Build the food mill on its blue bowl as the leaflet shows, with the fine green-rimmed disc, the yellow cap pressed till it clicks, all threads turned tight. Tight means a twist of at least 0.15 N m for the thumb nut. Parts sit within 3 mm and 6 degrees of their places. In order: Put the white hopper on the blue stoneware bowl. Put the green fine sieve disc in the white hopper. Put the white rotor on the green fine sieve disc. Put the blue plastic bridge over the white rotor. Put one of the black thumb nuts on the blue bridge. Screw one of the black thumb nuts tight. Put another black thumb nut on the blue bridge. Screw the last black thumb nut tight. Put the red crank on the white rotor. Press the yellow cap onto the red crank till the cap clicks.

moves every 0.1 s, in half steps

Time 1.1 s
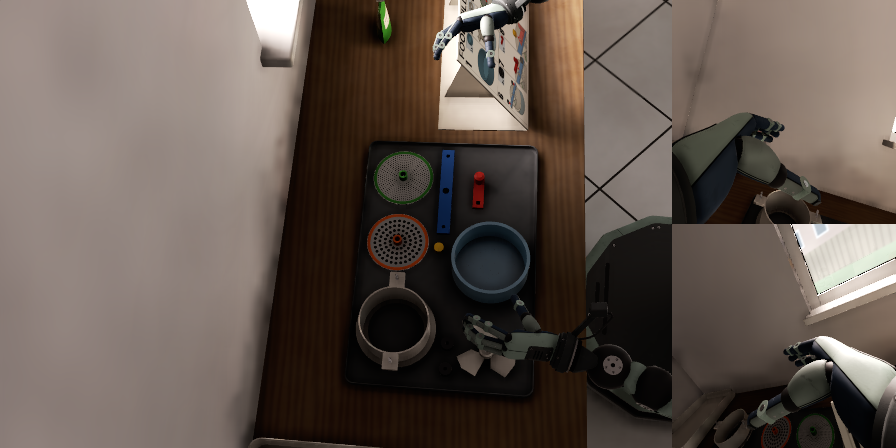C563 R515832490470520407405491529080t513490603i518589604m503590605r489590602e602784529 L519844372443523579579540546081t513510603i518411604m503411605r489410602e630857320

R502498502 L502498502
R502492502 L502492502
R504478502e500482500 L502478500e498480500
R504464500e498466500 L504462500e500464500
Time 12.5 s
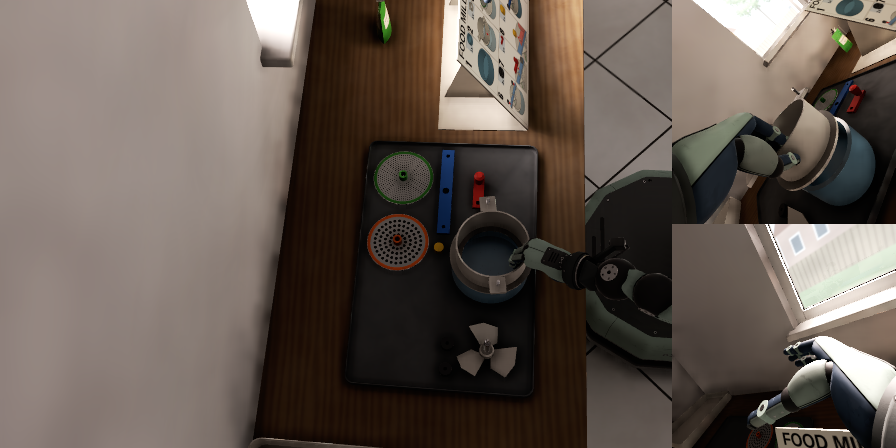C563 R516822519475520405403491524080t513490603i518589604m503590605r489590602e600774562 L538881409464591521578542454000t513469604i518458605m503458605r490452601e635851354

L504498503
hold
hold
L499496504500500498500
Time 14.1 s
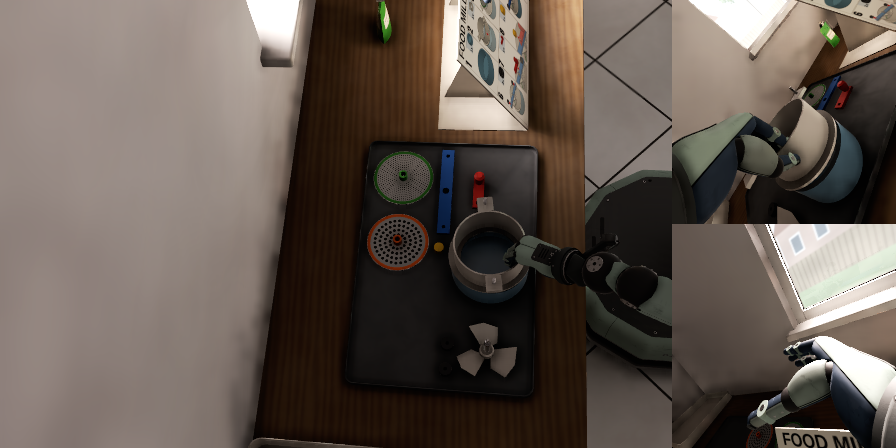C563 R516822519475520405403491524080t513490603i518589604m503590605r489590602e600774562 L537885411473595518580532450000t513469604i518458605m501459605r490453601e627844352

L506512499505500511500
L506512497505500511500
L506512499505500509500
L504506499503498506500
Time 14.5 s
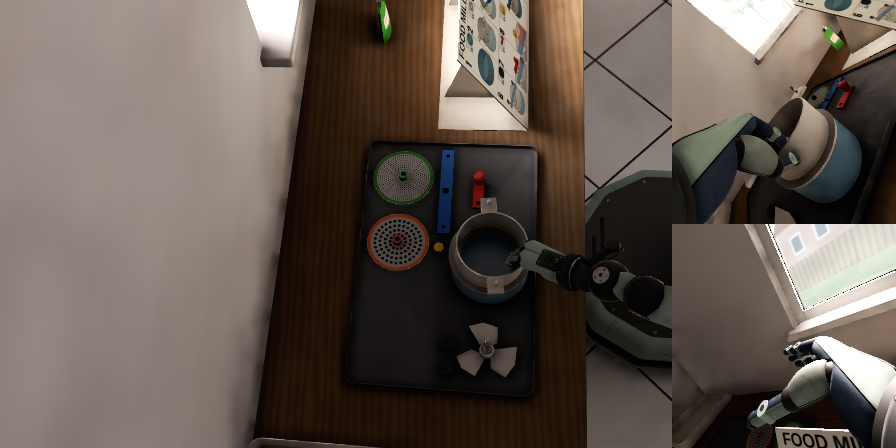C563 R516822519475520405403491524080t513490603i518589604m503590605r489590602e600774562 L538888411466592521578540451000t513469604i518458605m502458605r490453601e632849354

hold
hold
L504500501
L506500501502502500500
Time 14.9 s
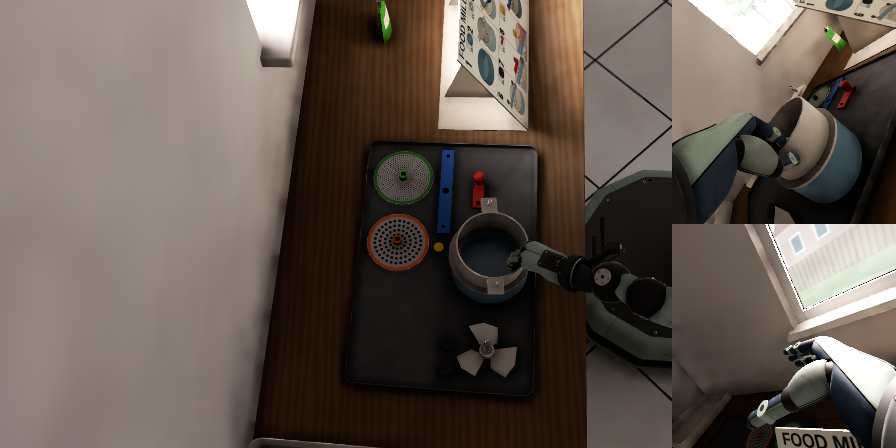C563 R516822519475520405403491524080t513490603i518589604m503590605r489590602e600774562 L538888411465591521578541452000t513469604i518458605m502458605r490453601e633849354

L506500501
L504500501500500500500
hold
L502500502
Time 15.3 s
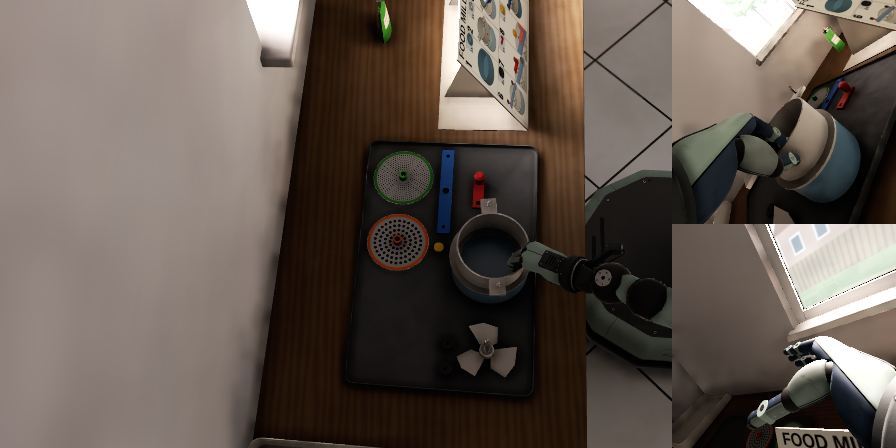C563 R516822519475520405403491524080t513490603i518589604m503590605r489590602e600774562 L538888411466591522578541452000t513469604i518458605m502458605r490453601e634849354

Lt502476489i498514493m503510494r500501500
hold
hold
L502496500
L502492500r500502499
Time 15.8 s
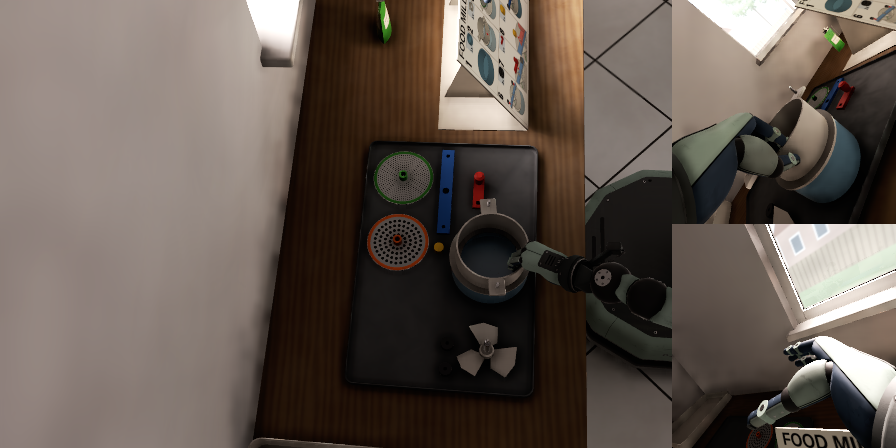C563 R516822519475520405403491524080t513490603i518589604m503590605r489590602e600774562 L538888411466591522578540452000t513469604i518458605m501459605r489453601e634849354

L502490502
L502488502
hold
hold
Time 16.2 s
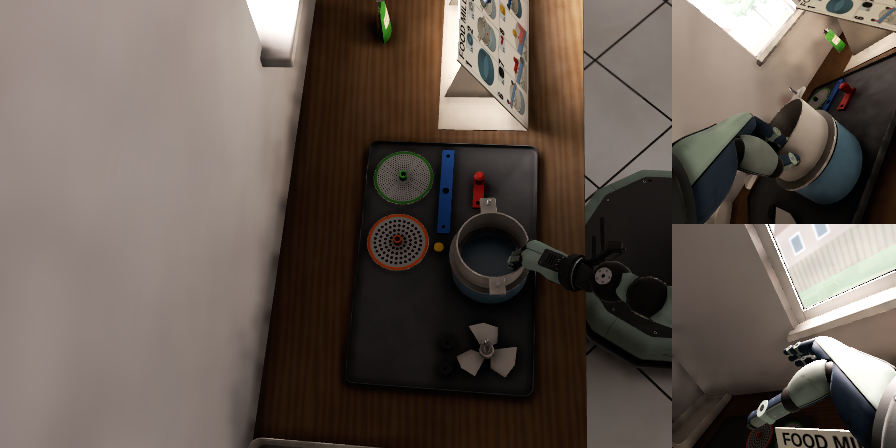C563 R516822519475520405403491524080t513490603i518589604m503590605r489590602e600774562 L538887411466591522578540452000t513469604i518458605m501459605r489453601e634849354

hold
L500492502498500498500
L500486502497500495500
L497482504495502491500
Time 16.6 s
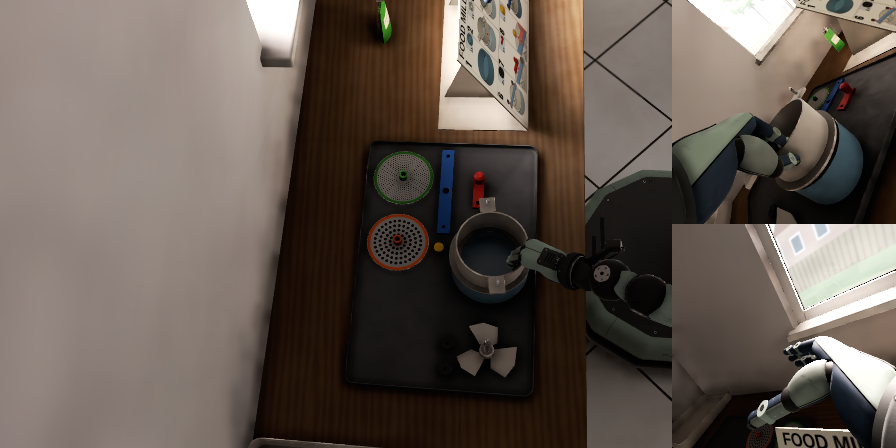C563 R516822519475520405403491524080t513490603i518589604m503590605r489590602e600774562 L538886411468592521578538451000t513469604i518458605m502459605r489453601e632848353

L497480504495502489500
L495480503496502487500
L497480504495502489500
L499484504495502491500
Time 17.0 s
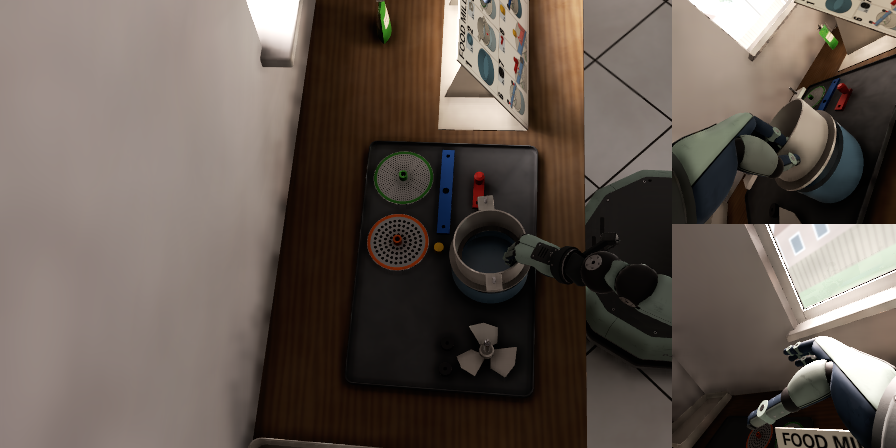C563 R515822519475520405403491524080t513490603i518589604m503590605r489590602e600774562 L537882411477596518581529449000t513469604i518458605m502459605r489453601e625842352

L500488502497500494500
L500498500498500498500
L502508502t501476489
L504514503
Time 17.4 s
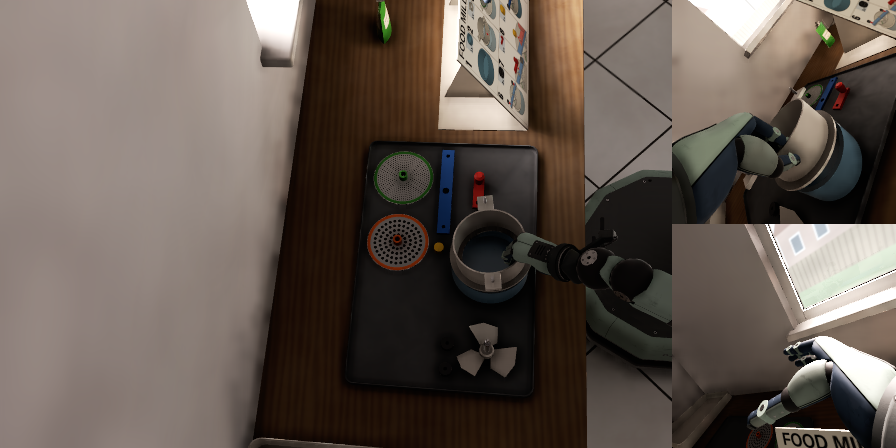C563 R516822519475520405403491524080t513490603i518589604m503590605r489590602e600774562 L537882411480597516581526448000t513469604i518458605m502459605r489454601e622840351

L502512502
L502510502502500502500
L502506500503500506500
L506508499505500509500
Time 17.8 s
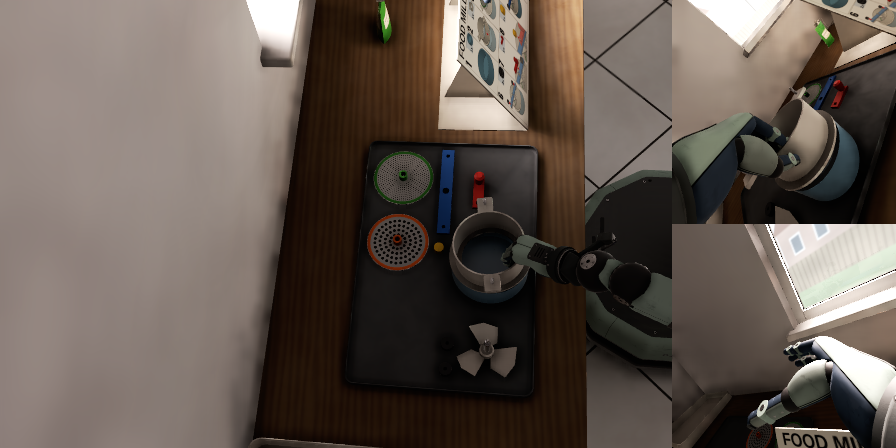C563 R515822519475520405403491524080t513490603i518589604m503590605r489590602e600774562 L536885411478596517581528448000t512469604i518458605m502459605r489453601e623841352

L508510497505500509500
L508510499505500511500
L506510499505500511500
L506506499
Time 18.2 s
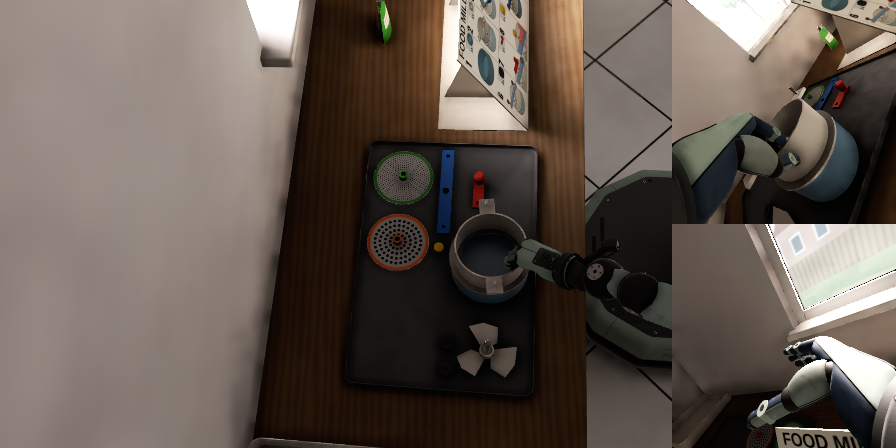C563 R516822519475520405403491524080t513490603i518589604m503590605r489590602e600774562 L537888411472594520579535449000t512469604i518458605m502459605r489454601e629845352

L504500501502500502500
hold
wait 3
L502498500t500487496i499507497m502505498r500501500
Lt500501500i500501500m500501500r500501500
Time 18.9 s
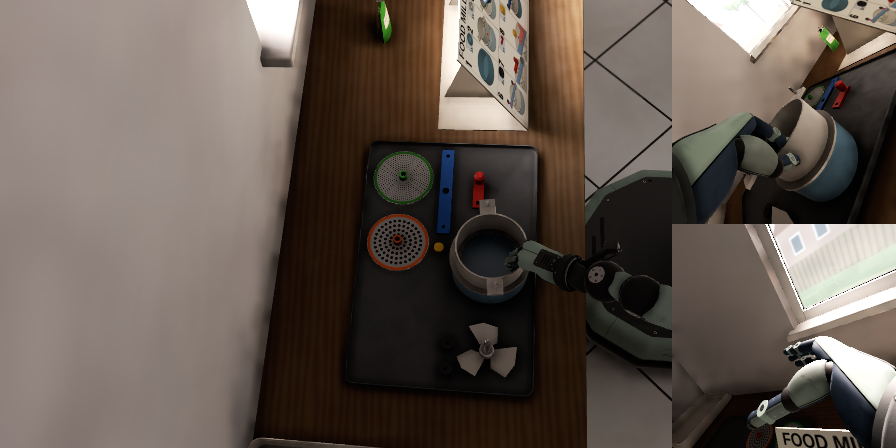C563 R516822519475520405403491524080t513490603i518589604m503590605r489590602e600774562 L537888411471593521578536449000t512470604i518458605m502459605r489453601e630845353

L502498502i500499500m500499500r500499500
hold
Lt500500499i500499499m500499499r500498500
L502496500i500499500m500498500r500498500
L502484500t500504500i500494500m499494500r500496500
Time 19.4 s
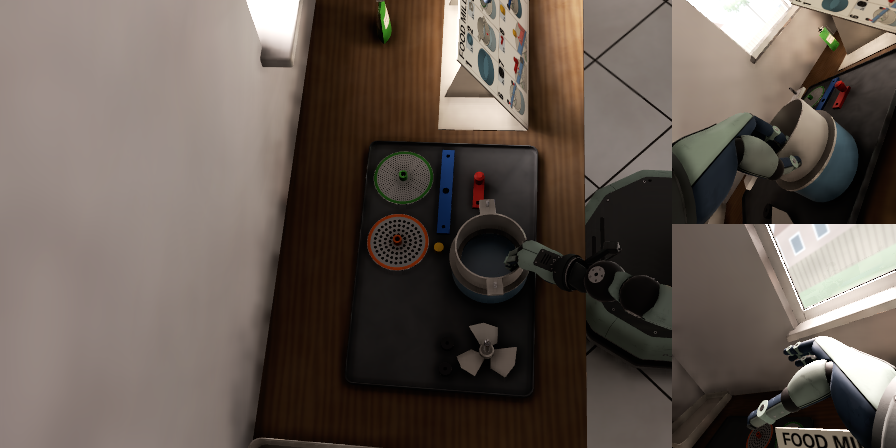C563 R516822519475520405403491524080t513490603i518589604m503590605r489590602e600774562 L537888411471593521578536449003t512472604i518456605m502457605r489452601e630845353

L502466502t500508500i500489500m499488500r500494500
L501446504t500508500m500491500
L497432508t500504500m500493500r500495501
L485422520t500499500m502497500
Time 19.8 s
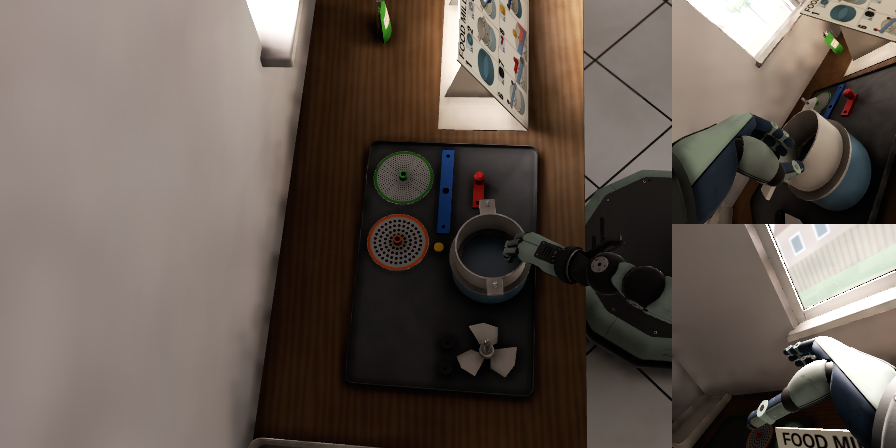C563 R516822519475520405403491524080t513490603i518589604m503590605r489590602e600774562 L537878411471593521578536450020t512479604i518446605m501447605r489446601e628844352

L473426537t500497500r501499501
L456452555
L447486563
L454518556
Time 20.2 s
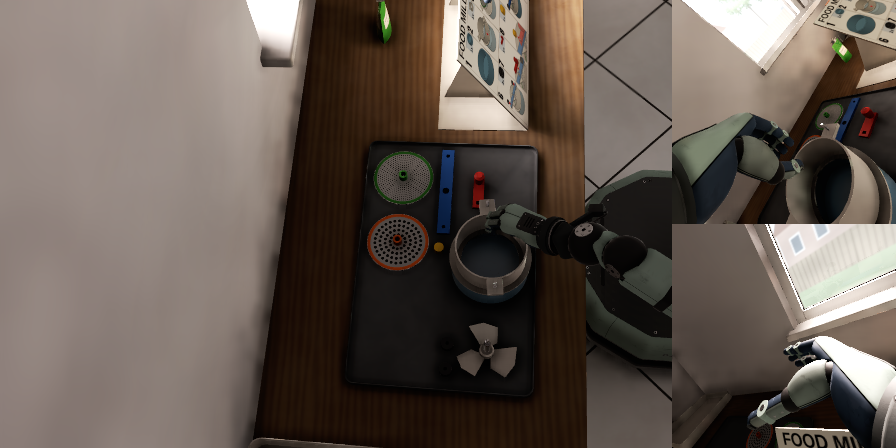C563 R516822519475520405403491524080t513490603i518589604m503590605r489590602e600774562 L528868422471593521579536449019t512477604i518445605m503445605r490445602e612830352

L470536538
L487536518
L499528506
L502516500
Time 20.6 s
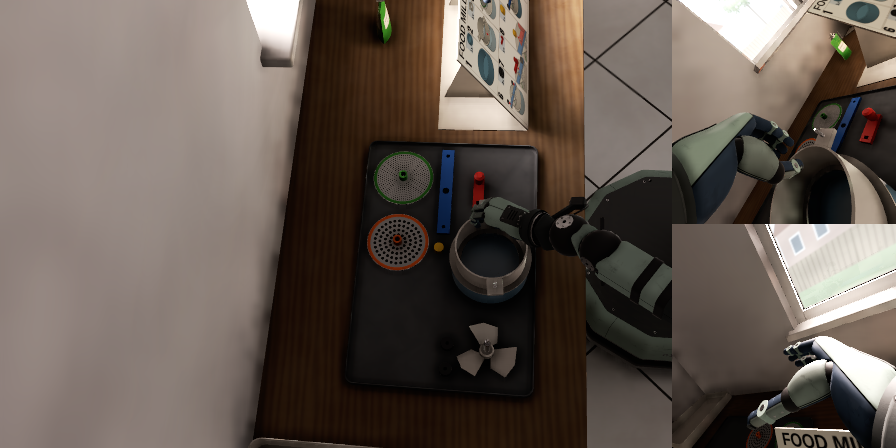C563 R516822519475520405403491524080t513490603i518589604m503590605r489590602e600774562 L523875427471593521578536449019t512476604i518445605m503445605r490445602e604826354

hold
hold
hold
hold
Lt500503501i499495502m500503498r500501499
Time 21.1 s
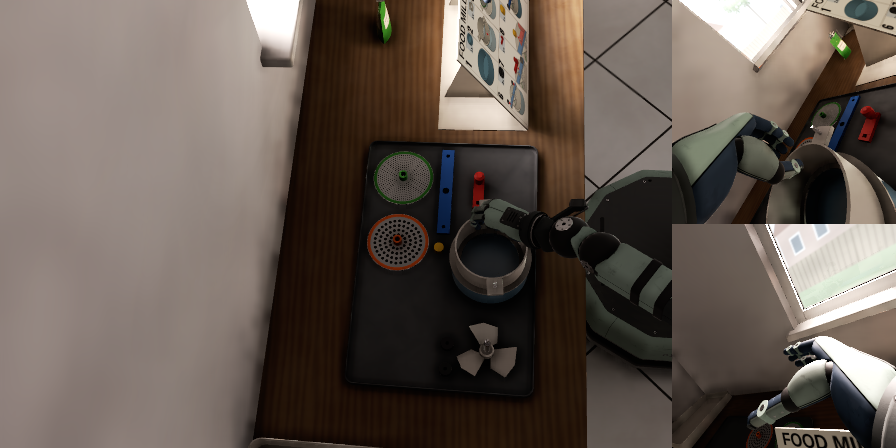C563 R516822519475520405403491524080t513490603i518589604m503590605r489590602e600774562 L523876427471593521578536449019t512476604i518445605m503445605r490445602e604826354

Lt500514502i498484502m501513488r500510494
Lt500524501i496474501m502517474r501521477
Lt501528499i496474498m502516466r502520464
Lt500523497i496480496m501507472r501511464
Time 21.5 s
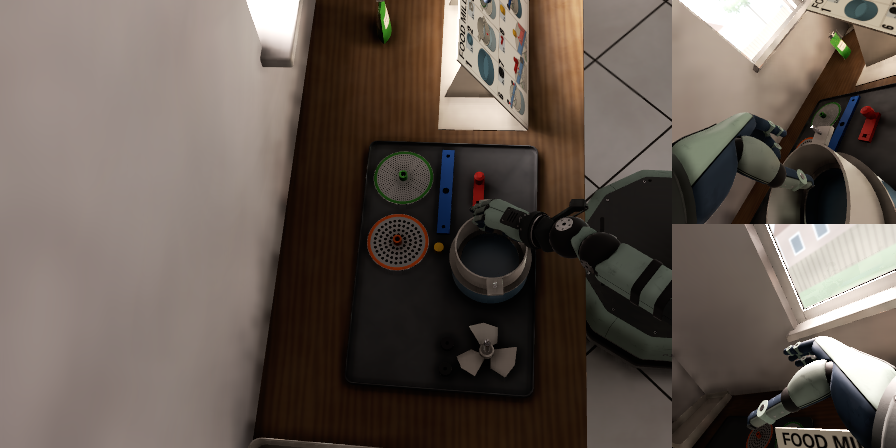C563 R516822519475520405403491524080t513490603i518589604m503590605r489590602e600774562 L523876427471593521578536449047t513501605i514418606m505464575r491467574e604826354

Li498490497m500500483r501501477
Lm500499492r500500490
Lr500500495
Lr500500496
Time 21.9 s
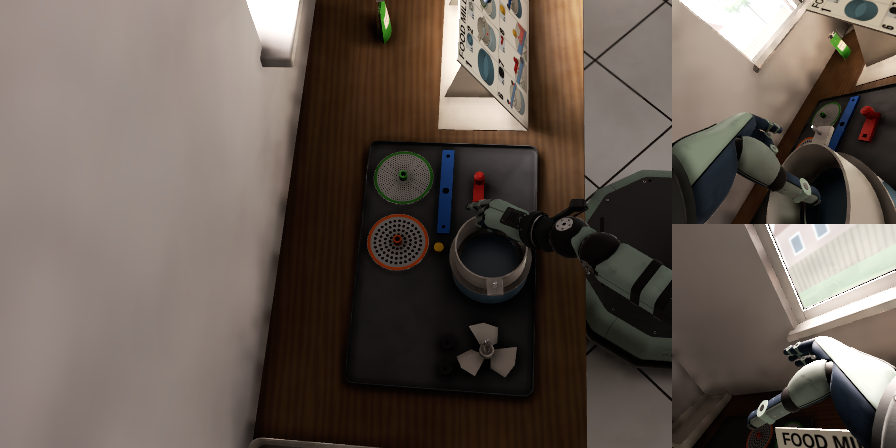C563 R516822519475520405403491524080t513490603i518589604m503590605r489590602e600774562 L523876427471593521578536449060t512510603i513411604m505463563r491466558e604826354

Lm500500499
L499498504t501494501i500502500
L492498515498504502500t501491499i500505501
L480500528494510503500t501488495i500508501
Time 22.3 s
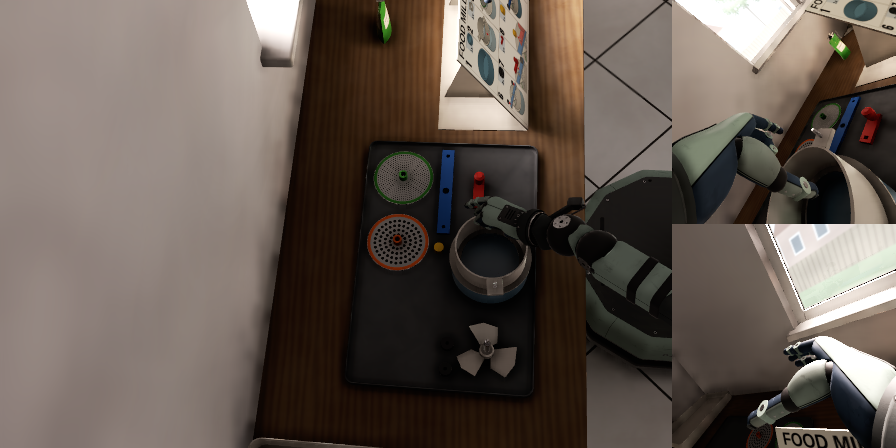C563 R516822519475520405403491524080t513490603i518589604m503590605r489590602e600774562 L522876428470593520577536448052t513503604i513415604m505463562r492466555e602825354

L468500542489516507500t500488489i500509496
L456500555485520508500t500488488i500511491
L444498567483526510500t500489491i500510487
L437498578481530509500t500489495i500509490
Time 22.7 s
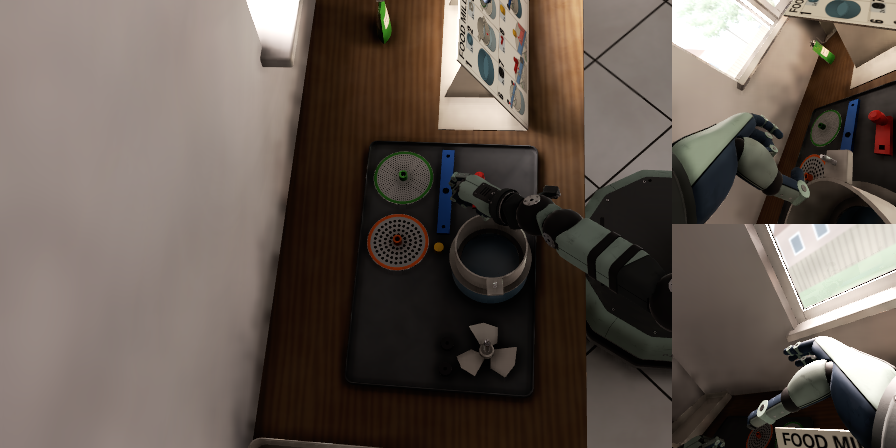C563 R516822519475520405403491524080t513490603i518589604m503590605r489590602e600774562 L512876438468594515567534434032t513490592i513427597m505463562r492466555e586816363

L434498582479530509500t501491498i501509494
L432498585476530511500i501510498
L434498584476530511500i500505500e422482598
L432498583477532509500t500499500i500505500
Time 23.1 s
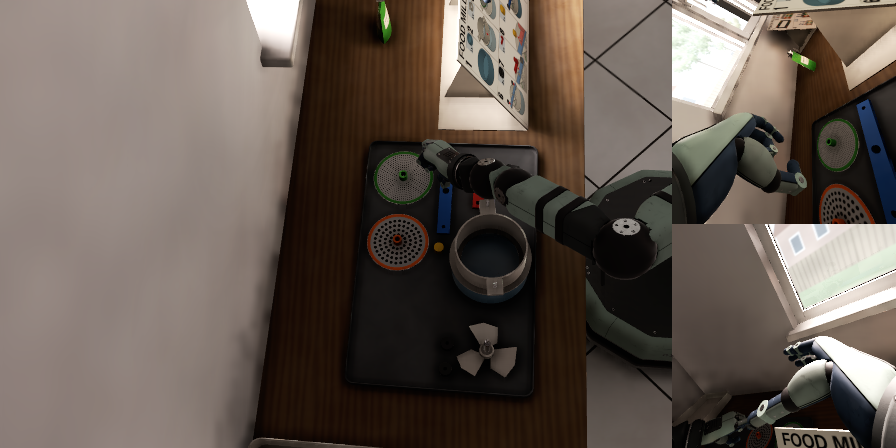C563 R515822519475520405403491524080t513490603i518589604m503590605r489590602e600774562 L495876458464593506545523414018t514482590i514438591m505463562r492466555e568809383

L432504580477530507500t499501500
L437512578475530509500t499500500
L451542562477528507500t499501500i500502500
L466572544481524505500t501497499i501505499m500500498r500500499
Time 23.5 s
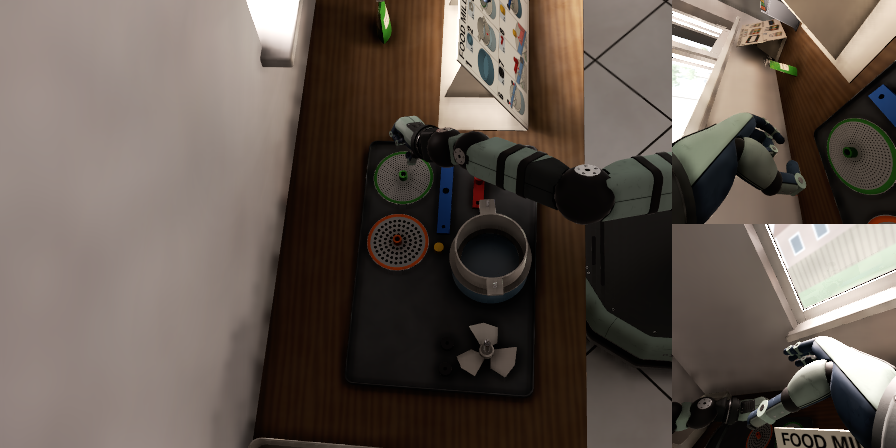C563 R516822519475520405403491524080t513490603i518589604m503590605r489590602e600774562 L483882473461592498524508403017t513482590i514441591m505463562r492466555e556810406

L483592520487516504500t501500500i500501500m500501500r500501500
L497594506492510503500t501499500i500499500m500500501
L503584496494508503500m500500501r500500501
L505570497494508503500
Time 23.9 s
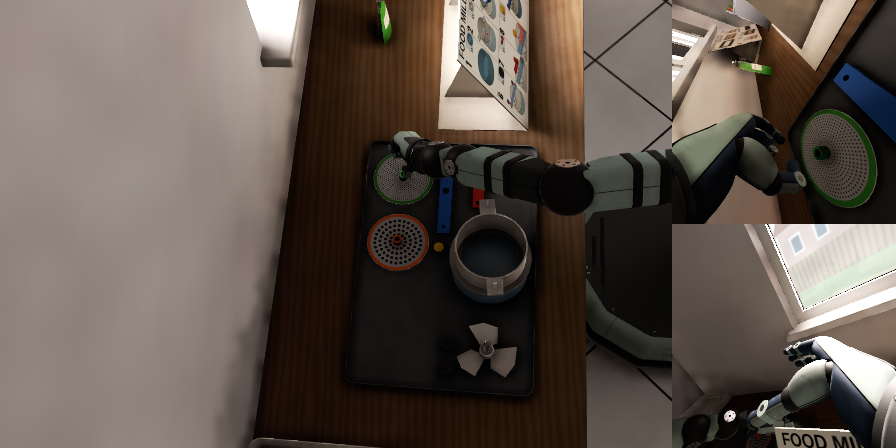C563 R516822519475520405403491524080t513490603i518589604m503590605r489590602e601774562 L481902474459591495516502401016t514481590i514441591m505463563r492467555e552821416

L504550499e494544515
L502534500498502500500e497536508
L502516498e499518508
Le499504508
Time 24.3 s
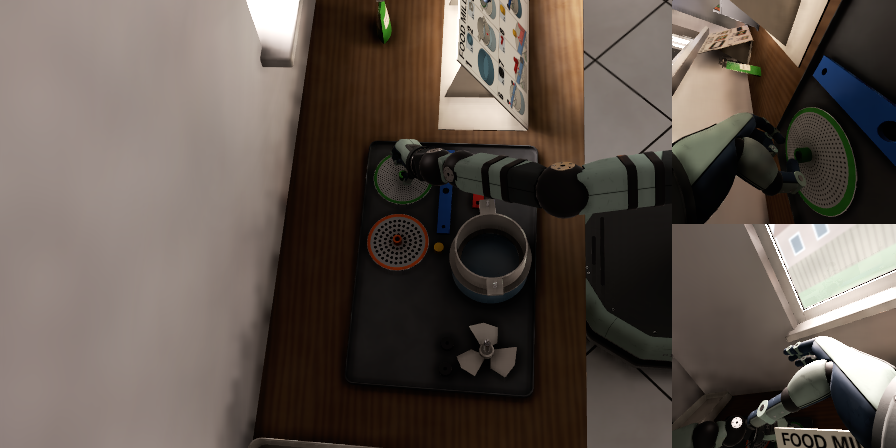C563 R516822519475520405403491524080t513490603i518589604m503590605r489590602e601774562 L481908474459591494514500401016t514481590i514441591m505463562r492466556e552827417

hold
hold
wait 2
L502500498
L503500496
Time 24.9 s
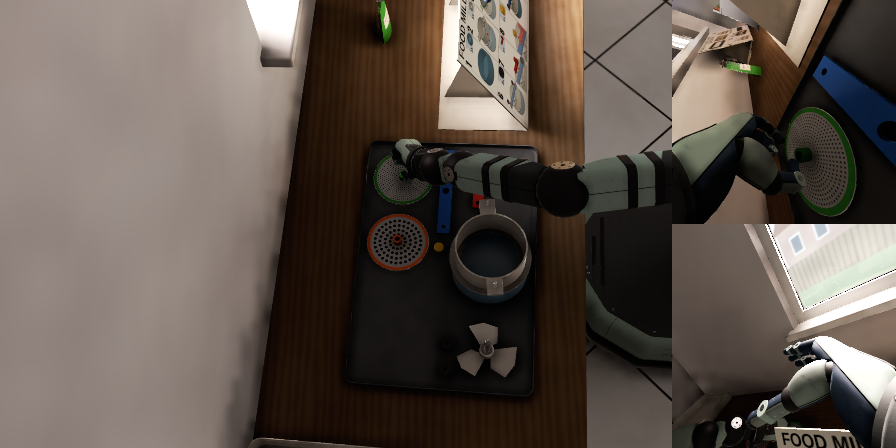C563 R516822519475520405403491524080t513490603i518589604m503590605r489590602e601774562 L481908474459591494514500401016t514481590i514441591m505463562r492466556e552827418

hold
hold
hold
L499504496
L495510493
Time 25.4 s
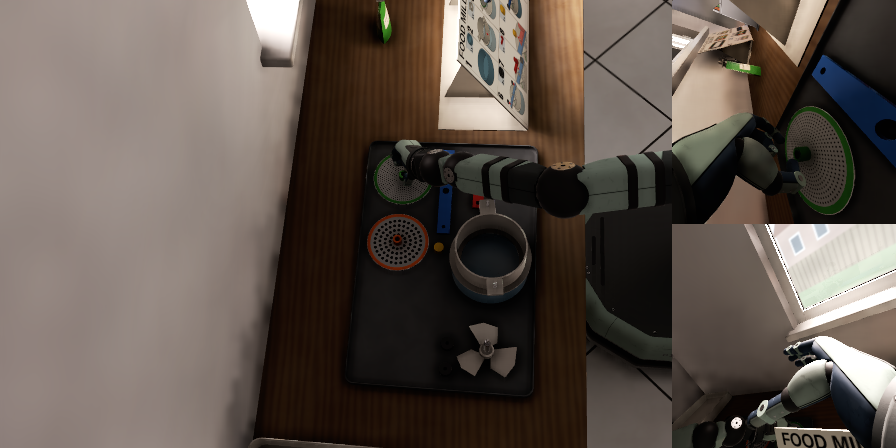C563 R516822519475520405403491524080t513490603i518589604m503590605r489590602e601774562 L481909474459591494514500401016t514481590i514441591m505463562r492466556e552827417

L497518495
L500522498
L502520498
L502512498
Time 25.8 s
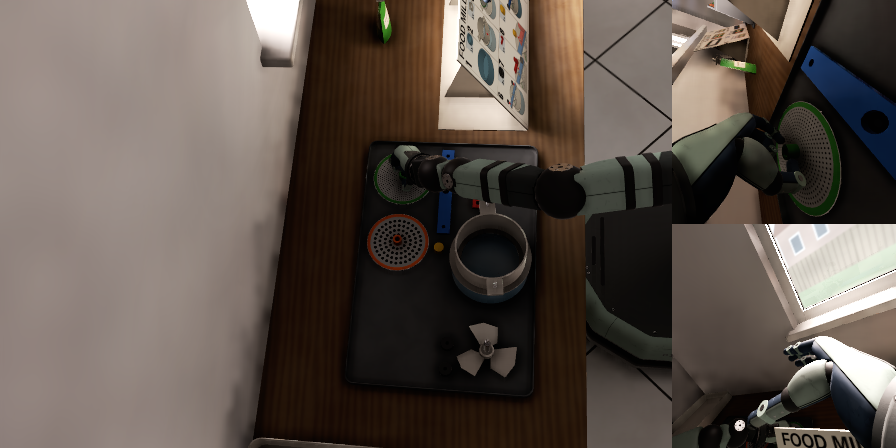C563 R516822519475520405403491524080t513490603i518589604m503590605r489590602e601774562 L480913473459591494514500401016t514481590i514441591m505463562r492466556e552831419

L502504498
L502502498
hold
hold
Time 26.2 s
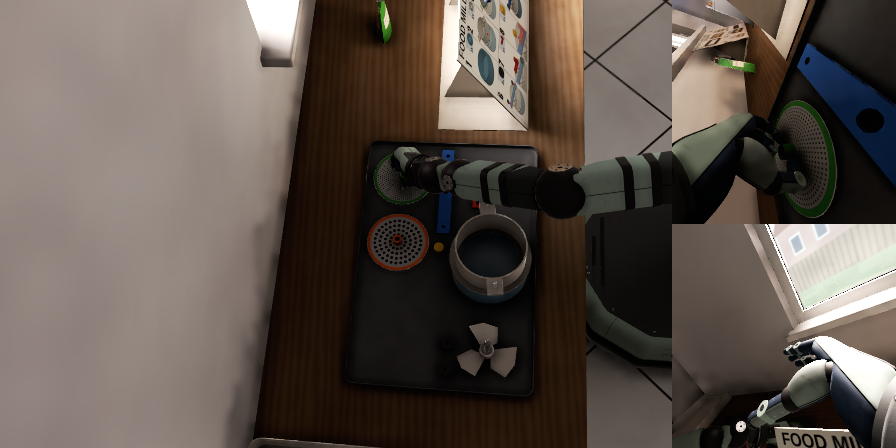C563 R516822519475520405403491524080t513490603i518589604m503590605r489590602e601774562 L480914473459591494514500401016t514481590i514441591m505463562r492466556e552832419

Lt500499500i500501500
Lt500495500i500505500
hold
hold
Li500505500
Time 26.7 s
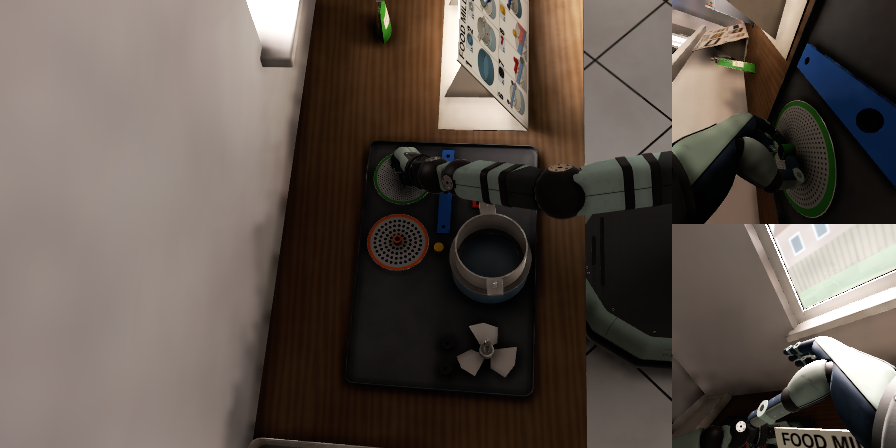C563 R516822519475520405403491524080t513490603i518589604m503590605r489590602e601774562 L480914473459591494514500401009t514476590i515445591m505463562r492466556e552832419

Lt500503500i501505500
hold
Li501505500
Lt500496499i500503499m500500499r500500499
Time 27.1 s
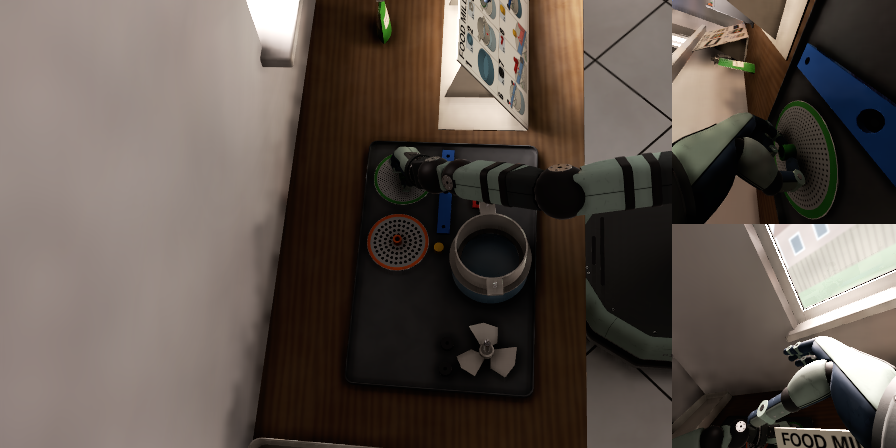C563 R516822519475520405403491524080t513490603i518589604m503590605r489590602e601774562 L480914473459591494514500401010t514479590i515450592m505463562r492466556e552832419

Lt501491497i501506496m500500497r500500497
Lt501487495i501508494
Lt501490496m500500497
L502494498t501489496i502510495m500500497r500500498
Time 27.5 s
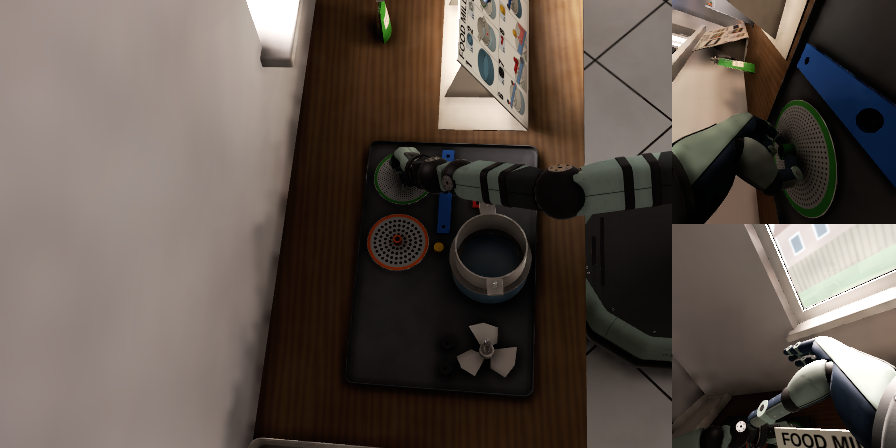C563 R516822519475520405403491524080t513490603i518589604m503590605r489590602e601774562 L480914473459591494514500401006t514475590i515450591m505463559r492466553e552832419

L502482498r500500498
L502464498m500500497r500500498
L502444498i502511494r500500498
L504428499
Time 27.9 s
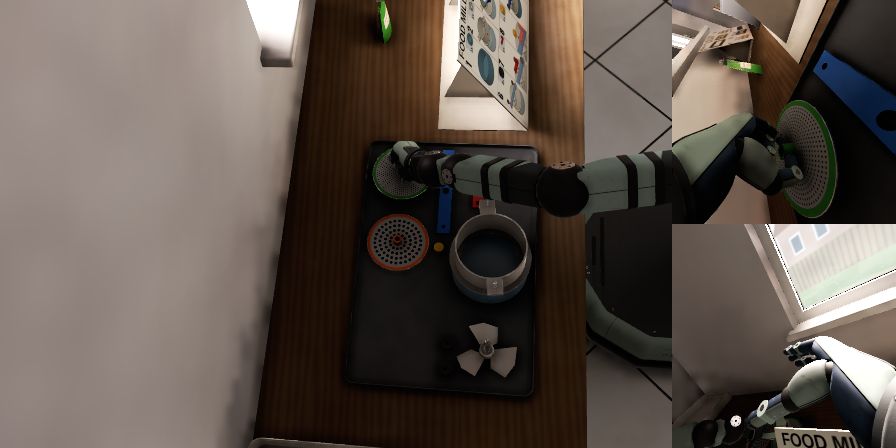C563 R516822519475520405403491524080t513490603i518589604m503590605r489590602e601774562 L480906473459591494514500401006t514475590i515450591m505463556r492466551e552826417

L505412495m500500498r500500498e507448479
L508402489
L515398482
L522402473498500500500m500499498r500499498
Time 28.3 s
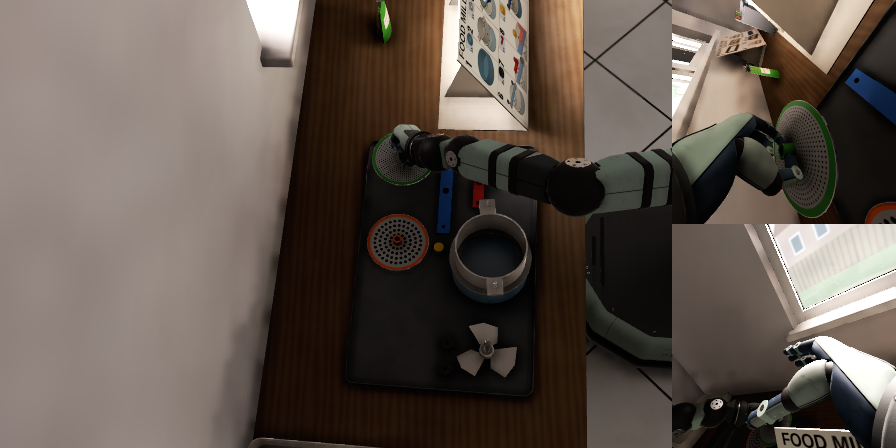C563 R516822519475520405403491524080t513490603i518589604m503590605r489590602e600774562 L481888471458591495514501401006t514475590i515450591m505463554r492466549e554813411

L532410460
L539420449
L547436438
L555450427r500499499e547470424
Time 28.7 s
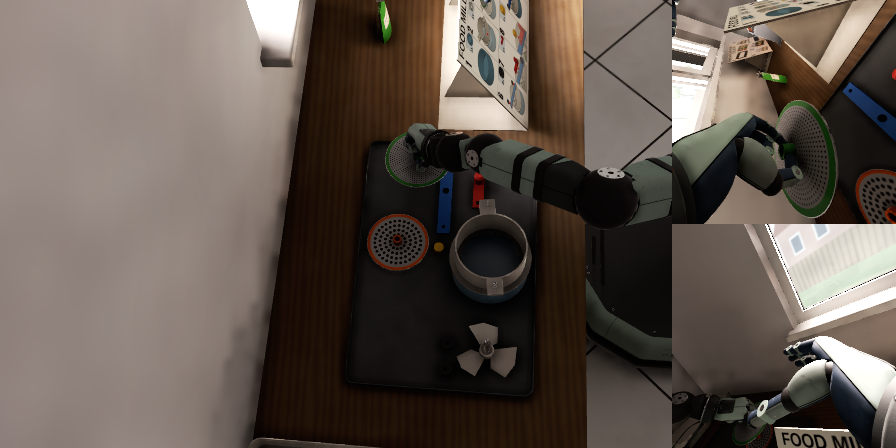C563 R516822519475520405403491524080t513490603i518589604m503590605r489590602e600774562 L491870459458591494514500401006t514475590i515450591m505462553r492465547e562800399

L559466421
L562480420
L564492418
L564498416
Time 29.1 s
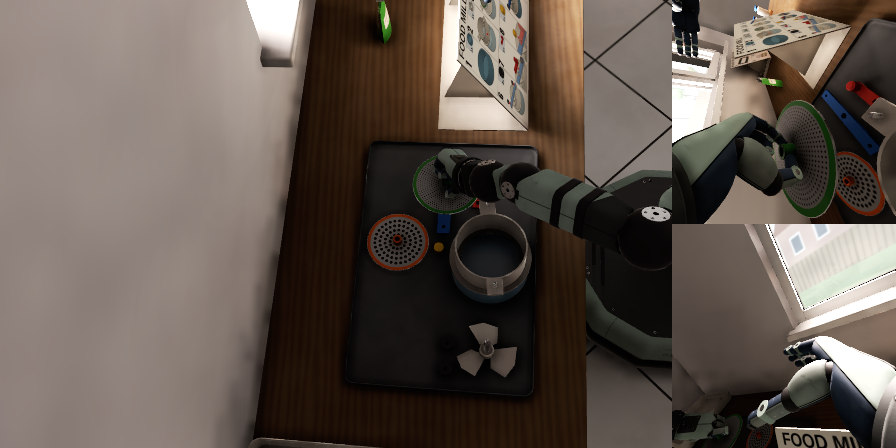C563 R516822519475520405403491524080t513490603i518589604m503590605r489590602e600774562 L504866442458591494514500401006t514475590i515450591m505462553r492464547e575797381

L564504416
L562512420
L559522423e564542434
L556530429
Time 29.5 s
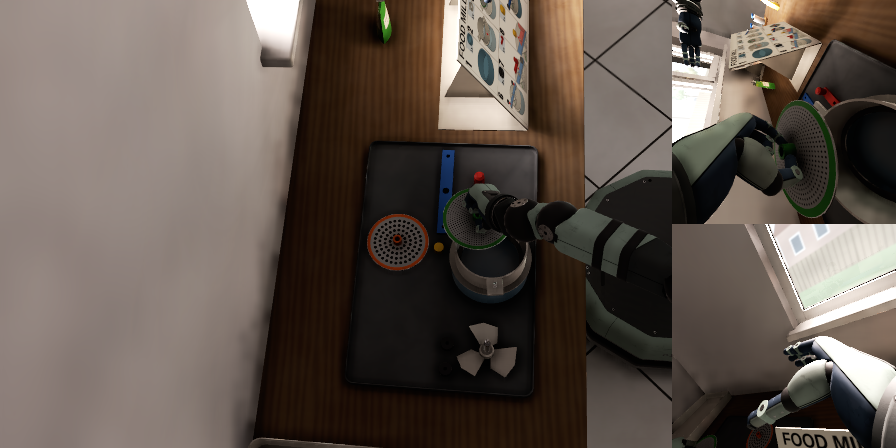C563 R516822519475520405403491524080t513490603i518589604m503590605r489590602e600774562 L517870425458591495514501401006t514475590i515450591m505462553r492464547e590803366

L544542447
L529548468
L514542486
L505532497
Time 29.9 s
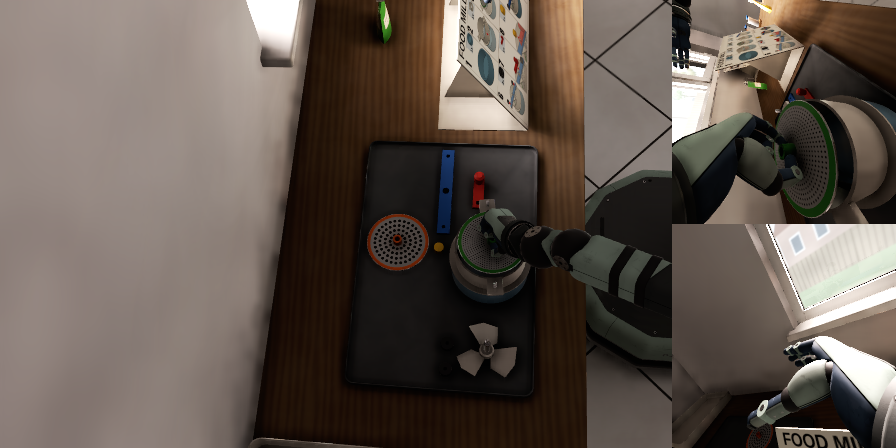C563 R516822519475520405403491524080t513490603i518589604m503590605r489590602e600774562 L522880419459591495514500401006t514475590i515450591m505462553r492464547e596811359

L502516500
hold
hold
hold
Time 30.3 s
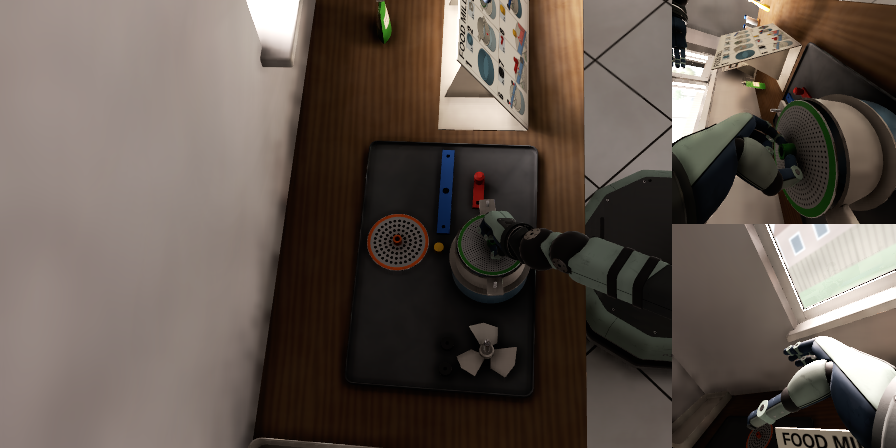C563 R516822519475520405403491524080t513490603i518589604m503590605r489590602e600774562 L522881418459591495514500401006t514475590i515450591m505462553r492464547e596812359

hold
hold
L502498502
hold
L502498502
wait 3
L502498502502500500500
L502498502504500499500
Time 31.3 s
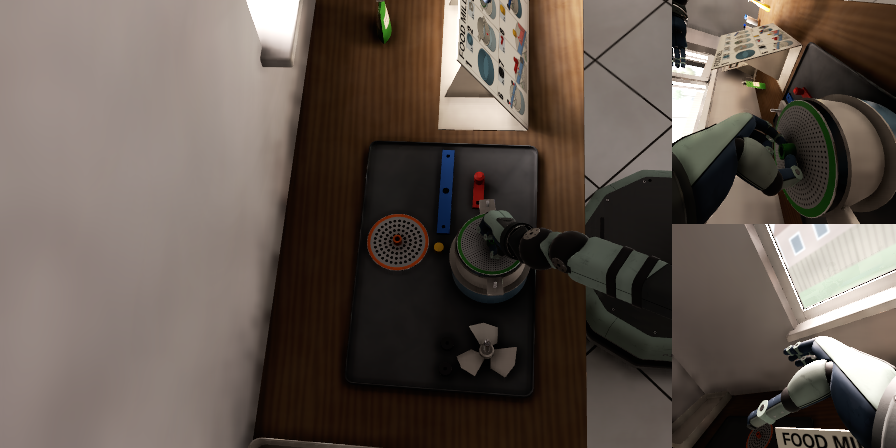C563 R516822519475520405403491524080t513490603i518589604m503590605r489590602e600774562 L521881419459591495514501401006t514475590i515450591m505462553r492464547e595811359

L502500502
L502504502
L502510502
L502520500
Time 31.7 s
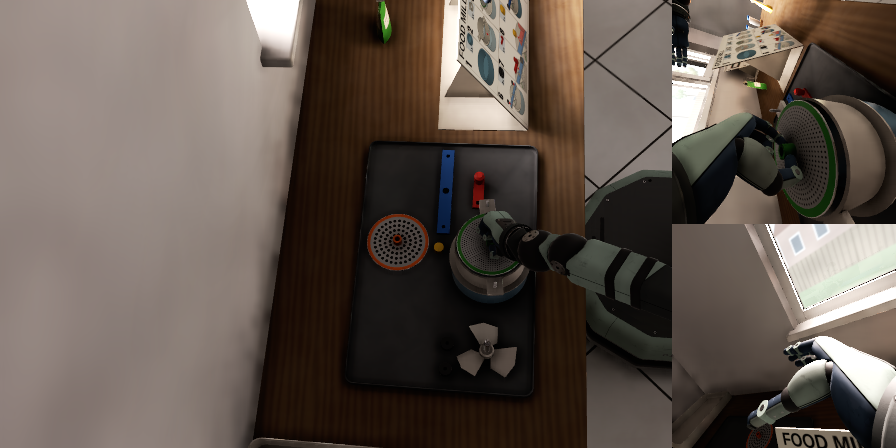C563 R516822519475520405403491524080t513490603i518589604m503590605r489590602e600774562 L521883419459591496514502401006t514475590i515450591m505462553r492464547e595812360

L502526500t499490496
L502532500
L504538501
L504540501
